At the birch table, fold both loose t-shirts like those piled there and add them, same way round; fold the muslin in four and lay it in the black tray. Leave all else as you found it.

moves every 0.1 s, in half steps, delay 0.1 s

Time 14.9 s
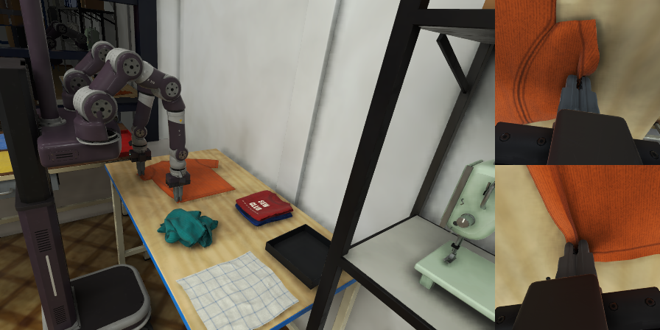C524 R443676530500600501582499557004e433551520 L383676581499600499417499444004e391549585

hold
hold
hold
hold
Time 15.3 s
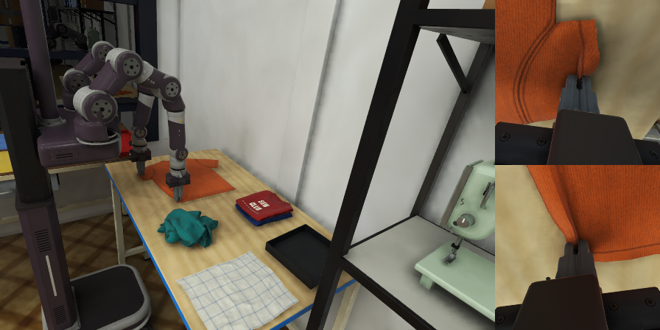C524 R443676530500600501582499557004e433551520 L383676581499600499417499444004e391549585

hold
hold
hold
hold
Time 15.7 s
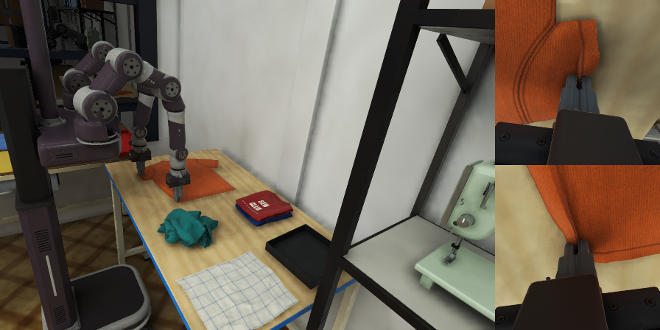C524 R443676530500600501582499557004e433550520 L383676581499600499417499444004e391550585

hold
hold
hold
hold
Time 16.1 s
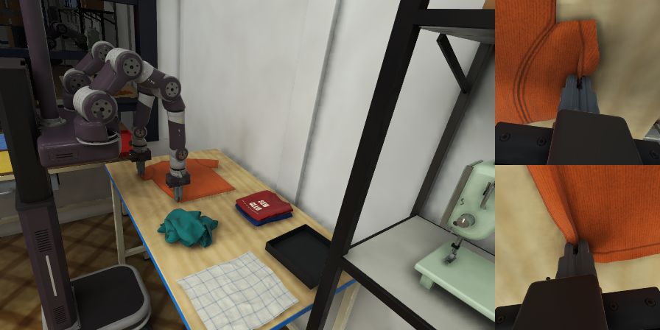C524 R443676530500600501582499557004e433550520 L383676581499600499417499444004e391549585

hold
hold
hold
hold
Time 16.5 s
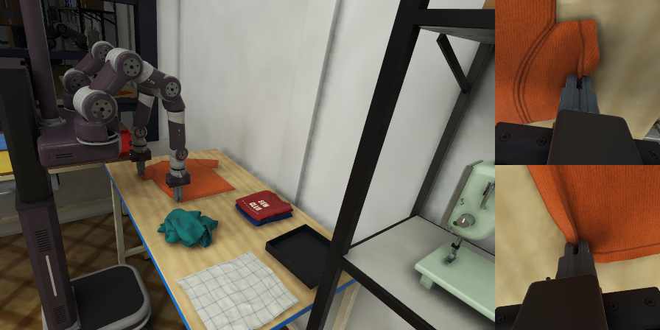C524 R443676530500600501582499557004e433550520 L383676581499600499417499444004e391549585

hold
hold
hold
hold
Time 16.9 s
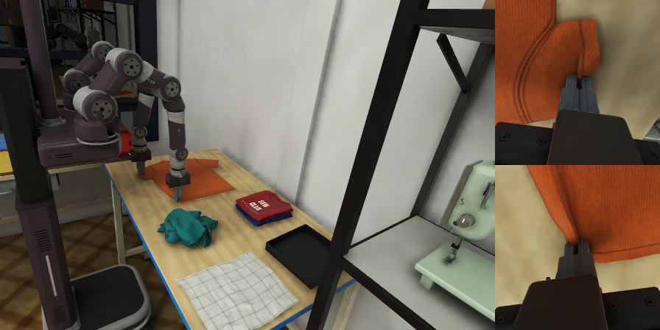C524 R443676530500600501582499557004e433550520 L383676581499600499417499444004e391549585

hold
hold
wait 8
Le510508507
Le524512516
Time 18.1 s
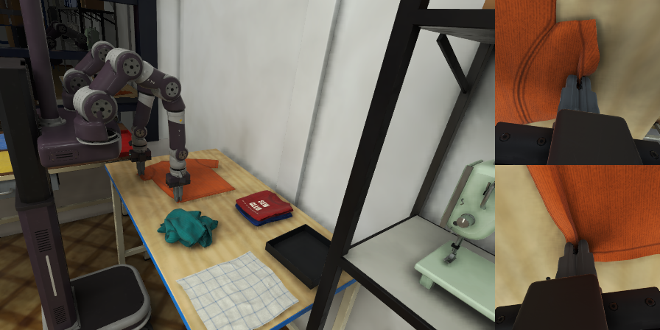C524 R443676530500600501582499557004e433551520 L383676581499600499417499444004e391549585

Le529514518
Le531514519
Le534516521
Le534516521
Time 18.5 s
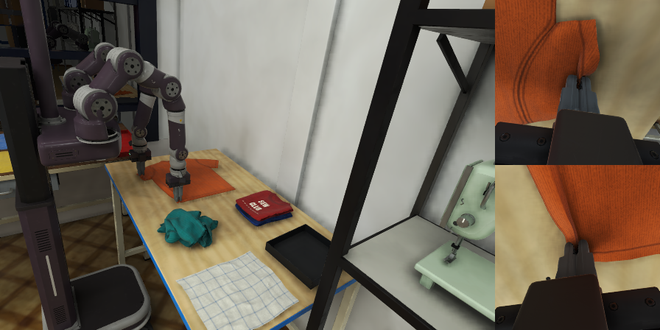C524 R443676530500600501582499557004e433550520 L383676581499600499417499444004e393550587

Le534516521
hold
hold
Le537516524
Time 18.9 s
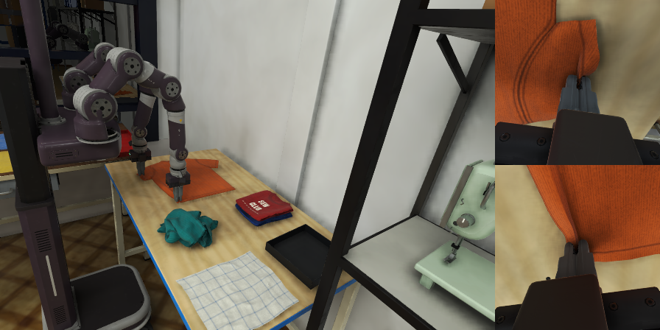C524 R443676530500600501582499557004e433550520 L383676581499600499417499444004e393550587

R502504501 L502498501
R502496501 L502480501
R504490502 L505464503
R502486501 L508458506
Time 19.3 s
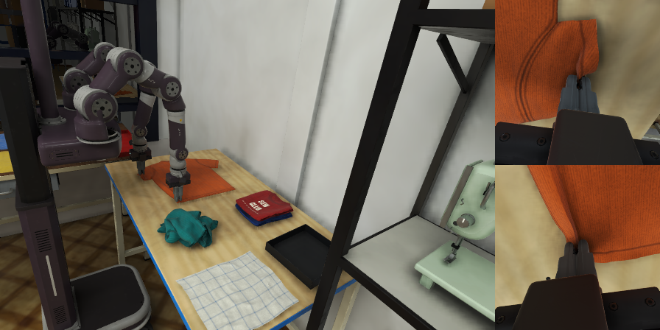C524 R443676530500600501582499557004e433550520 L384674581499600499417499444004e393548586

R502482501 L510456507
R503482504 L512458508
R505484504 L516462512
R505486504 L521464517
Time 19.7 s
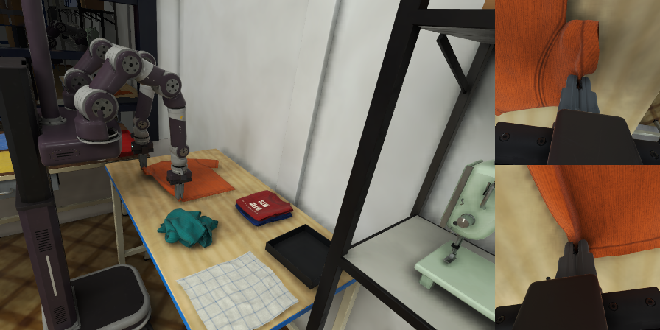C524 R444672531500600501582499557004e432546519 L387664583499600499417499444004e390536586

R508486506 L523466517
R508486506 L525468516
R509488504 L530472521
R511490505 L532474522
